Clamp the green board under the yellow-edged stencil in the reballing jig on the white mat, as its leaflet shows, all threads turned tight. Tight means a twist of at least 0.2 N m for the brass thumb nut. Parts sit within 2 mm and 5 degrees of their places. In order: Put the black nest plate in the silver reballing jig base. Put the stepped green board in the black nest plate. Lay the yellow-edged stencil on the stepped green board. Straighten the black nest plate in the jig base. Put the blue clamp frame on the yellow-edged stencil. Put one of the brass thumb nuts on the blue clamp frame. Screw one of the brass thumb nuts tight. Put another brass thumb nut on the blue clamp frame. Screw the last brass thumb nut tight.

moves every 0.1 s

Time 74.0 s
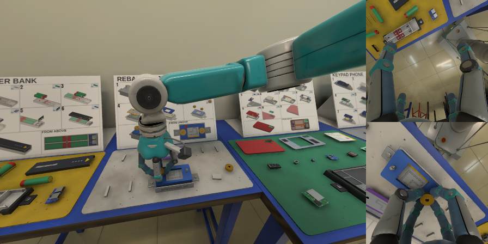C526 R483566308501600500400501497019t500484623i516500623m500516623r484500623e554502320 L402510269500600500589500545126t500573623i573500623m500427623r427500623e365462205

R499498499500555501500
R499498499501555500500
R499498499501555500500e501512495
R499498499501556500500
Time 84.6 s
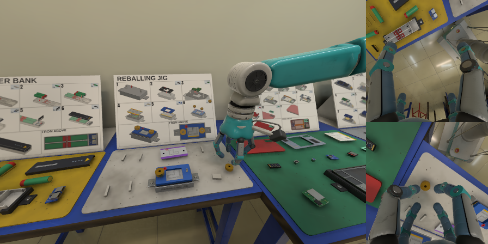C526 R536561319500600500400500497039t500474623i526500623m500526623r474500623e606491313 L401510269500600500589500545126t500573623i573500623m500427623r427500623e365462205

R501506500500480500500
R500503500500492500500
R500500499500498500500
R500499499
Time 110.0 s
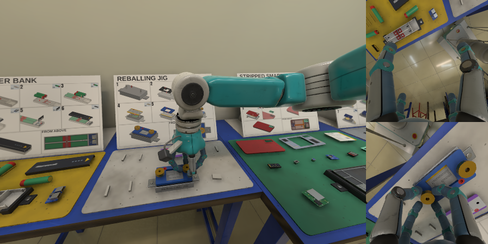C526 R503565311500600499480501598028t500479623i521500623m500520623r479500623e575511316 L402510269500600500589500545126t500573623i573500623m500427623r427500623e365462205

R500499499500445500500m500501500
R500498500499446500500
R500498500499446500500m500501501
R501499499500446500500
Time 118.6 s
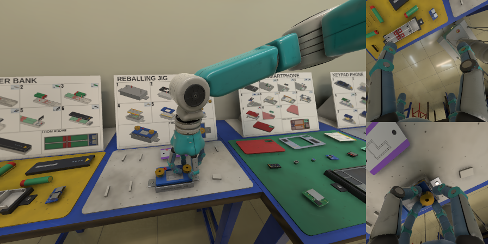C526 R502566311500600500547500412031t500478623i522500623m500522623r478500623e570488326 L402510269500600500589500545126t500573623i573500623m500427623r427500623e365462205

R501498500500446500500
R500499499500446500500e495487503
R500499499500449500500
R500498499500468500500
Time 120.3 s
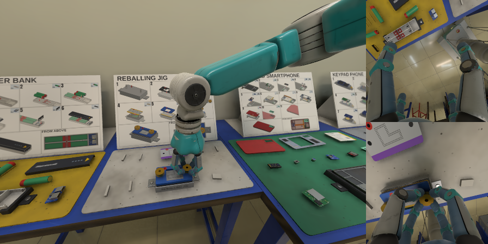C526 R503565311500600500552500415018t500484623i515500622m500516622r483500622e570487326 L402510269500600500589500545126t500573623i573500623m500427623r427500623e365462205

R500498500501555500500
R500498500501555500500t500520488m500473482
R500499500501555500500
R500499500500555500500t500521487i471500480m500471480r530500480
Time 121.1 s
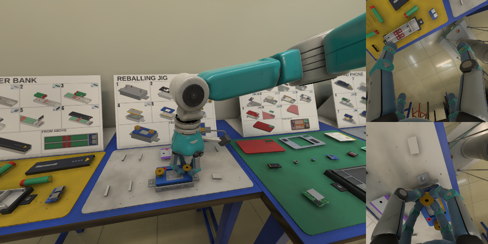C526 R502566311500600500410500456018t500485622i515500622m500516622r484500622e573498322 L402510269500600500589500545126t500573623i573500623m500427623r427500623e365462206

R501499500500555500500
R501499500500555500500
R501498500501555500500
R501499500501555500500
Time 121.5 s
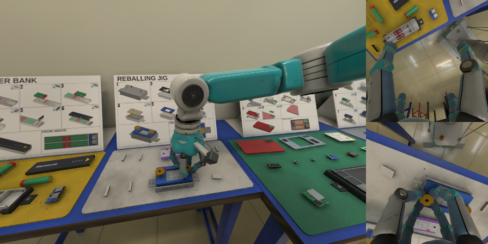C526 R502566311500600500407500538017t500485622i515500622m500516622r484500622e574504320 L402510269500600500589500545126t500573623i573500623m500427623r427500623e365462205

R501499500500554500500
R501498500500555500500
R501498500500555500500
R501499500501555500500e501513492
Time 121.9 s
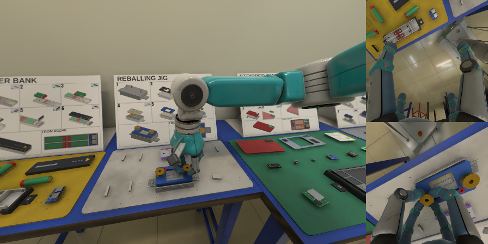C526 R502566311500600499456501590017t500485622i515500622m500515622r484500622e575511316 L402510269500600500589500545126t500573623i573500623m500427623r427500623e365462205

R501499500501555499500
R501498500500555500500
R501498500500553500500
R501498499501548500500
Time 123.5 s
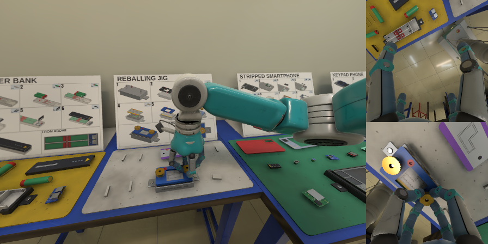C526 R503566311499600500597501524017t500485622i515500622m500515622r484500622e574526305 L402510269500600500589500545126t500573623i573500623m500427623r427500623e365462205

hold
Rt500521487i471499479m500471480r529499481
Rt500508496i489500494m500489495r511500495
R500497499t500499500i501500500m500501500r499500500
R500497499t500498500i502500500m500502500r498500500
R500496499t500497500i502500500m500503500r497500500
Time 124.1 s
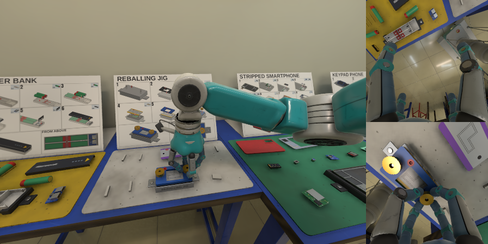C526 R502566311500600500597500524022t500482623i517500623m500518623r482500623e574526305 L402510269500600500589500545126t500573623i573500623m500427623r427500623e365462205

R500493499t500497500i503500500m500503500r497500500
R500489498t500488500i513500500m500512500r489500500
R501485497500497500500t500484500i518500500m500517500r483500500
R501480496500492500500t500487500m500515500
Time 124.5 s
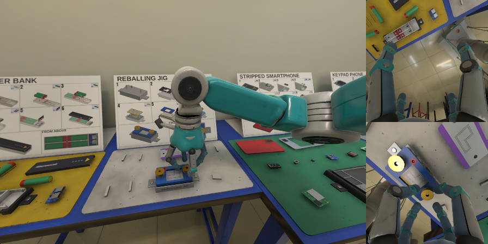C526 R503561311499600500597501525043t500471623i528500623m500527623r472500623e573525306 L402510269500600500589500545126t500573623i573500623m500427623r427500623e365462205

R502475492500489500500t500493500
R502471488500487500500t500497500e498483514
R503471483500486500500e499474520
R504474480499486500500e499471520
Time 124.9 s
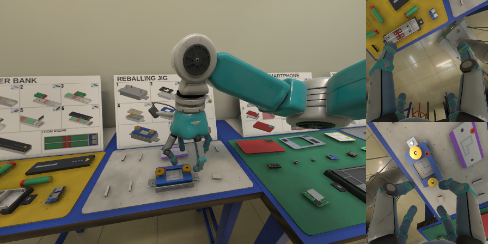C526 R503550306499600500590501543059t500464623i536500623m500536623r464500623e573518313 L402510269500600500589500545126t500573623i573500623m500427623r427500623e365462205

R504479479499486499500e499474517
R504483480500487499500e497479513
R503488484500491500500e497485508
R502492489499495500500e499490505
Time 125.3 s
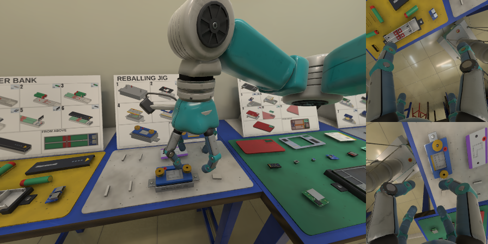C526 R505543297500600500581500559060t500463623i537500623m500537623r463500623e572508318 L402510269500600500589500545126t500573623i573500623m500427623r427500623e365462205

Re499495503
R500498498500499500500
hold
hold
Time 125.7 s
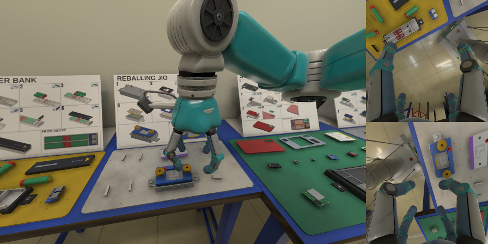C526 R505542296500600500579500561060t500463623i537500623m500537623r463500623e571507319 L402509269500600500589500545126t500573623i573500623m500427623r427500623e365462205

hold
hold
hold
hold
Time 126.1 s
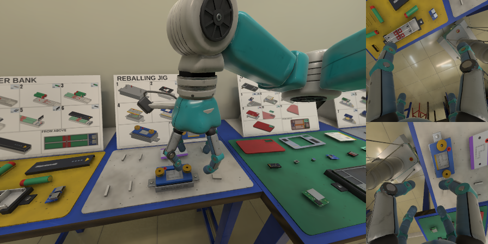C526 R505542296500600500579500561060t500463623i537500623m500537623r463500623e571507319 L402509269500600500589500545126t500573623i573500623m500427623r427500623e365462205

hold
hold
hold
hold
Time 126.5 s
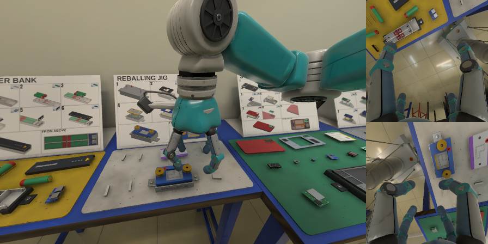C526 R505542296500600500579501561060t500463623i537500623m500537623r463500623e571507319 L402509269500600500589500545126t500573623i573500623m500427623r427500623e365462205

done
